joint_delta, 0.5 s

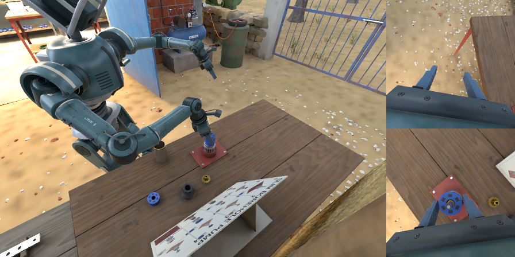R joints 67 22 -75 84 -127 75 42, 573 -55 124, 38 12 -92, 31 -95 0, 56. L joints 57 70 -57 100 -124 74 53, 533 441 195, 47 20 -86, 40 -91 1, 64. Torso joints 440. Base. Camera 603 -638 725, -13 71 -69, 98 18 -1

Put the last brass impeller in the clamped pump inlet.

R503512503529500515517508 L500501500501500500500500 B500500500
